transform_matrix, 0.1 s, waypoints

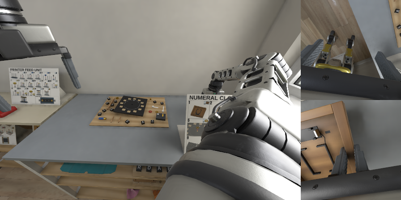R 166 -749 87, -1 0 -100, 77 63 0, 16. L 399 -59 402, 0 0 -100, 0 -100 0, 110. Base. Head -49 34. Camera 98 -67 512, 54 -62 -57, -75 -66 0
right matrix: -0.633 0.774 -0.005 0.166 0.774 0.633 0.001 -0.749 0.004 -0.004 -1.000 0.087; gripper: 0.016
left matrix: 1.000 0.001 0.000 0.399 0.001 -1.000 0.001 -0.059 0.000 -0.001 -1.000 0.402; gripper: 0.110
base: 0.000 0.000 0.000
head: -0.851 0.601

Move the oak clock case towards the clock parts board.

right matrix: -0.640 0.769 0.000 0.176 0.769 0.640 -0.001 -0.743 0.000 -0.001 -1.000 0.119; gripper: 0.000
left matrix: 1.000 0.001 0.000 0.399 0.001 -1.000 0.001 -0.058 0.000 -0.001 -1.000 0.402
head: -0.848 0.600
